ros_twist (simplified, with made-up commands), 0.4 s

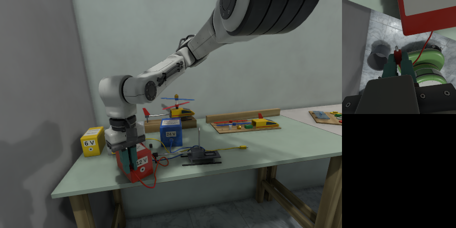R 613 135 98, 0 0 -100, -5 -100 0, 12. Base. Camera 210 300 369, 74 -61 -28, -65 -76 -6

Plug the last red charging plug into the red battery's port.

twist: {linear: {x: 0.003, y: -0.107, z: -0.097}, angular: {x: 0.00, y: 0.00, z: 0.00}}
gripper: {position: 0.000}
cmd_vel: {linear: {x: 0.000, y: 0.000}, angular: {z: 0.000}}
